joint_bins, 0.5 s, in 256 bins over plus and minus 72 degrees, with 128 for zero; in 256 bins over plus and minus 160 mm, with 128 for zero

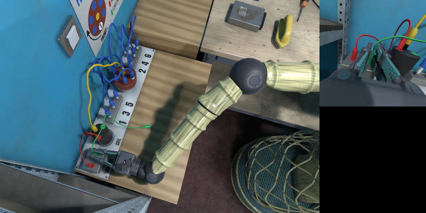R joints 94 -4 48 62 12 69 128, 1073 121 81, 99 -15 0, -15 -99 -1, 11. Torso joints 582. Camera 827 220 953, 4 -36 -93, -99 -15 2

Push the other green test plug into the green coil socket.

128 128 128 129 128 128 128 59 128
